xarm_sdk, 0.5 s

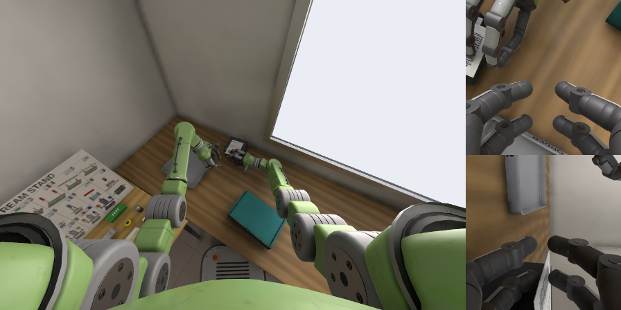R 629 -1 75, 44 88 -18, 8 16 98, 9, tips 19 -13 146, 18 12 147, -18 12 147, -18 -12 147. L 549 77 140, 0 -42 -91, -100 8 -4, 20, tips 19 18 147, 18 -18 146, -18 -18 147, -18 18 147. Base. Camera 108 -1 831, 57 -1 -82, -2 -100 0
right.set_servo_cartesian([628.8, -0.9, 75.1, 100.2, -0.2, 153.2])
right.set_gripper_position(59)
right.move_thumb(18.9, -12.7, 146.4)
right.move_index(18.4, 12.0, 146.7)
right.move_middle(-18.4, 12.1, 146.7)
right.move_ring(-18.4, -12.0, 146.5)
left.set_servo_cartesian([549.0, 77.5, 140.3, -177.4, -25.0, -95.9])
left.set_gripper_position(133)
left.move_thumb(18.7, 17.9, 146.8)
left.move_index(18.4, -17.8, 146.2)
left.move_middle(-18.4, -17.9, 146.8)
left.move_ring(-18.4, 17.6, 146.5)
base.move(0.0, 0.0, 0.0)

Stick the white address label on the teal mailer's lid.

right.set_servo_cartesian([628.2, -1.9, 75.5, 100.3, -0.2, 153.0])
right.set_gripper_position(0)
right.move_thumb(18.9, -6.2, 146.4)
right.move_index(18.4, 5.6, 146.7)
right.move_middle(-18.4, 4.3, 146.8)
right.move_ring(-18.4, -5.6, 146.6)
left.set_servo_cartesian([548.0, 77.0, 141.0, -177.4, -24.9, -96.0])
left.set_gripper_position(134)
left.move_thumb(18.7, 18.4, 147.2)
left.move_index(18.4, -18.2, 146.3)
left.move_middle(-18.4, -18.4, 147.1)
left.move_ring(-18.4, 18.6, 146.3)
base.move(-0.1, 0.1, 0.0)
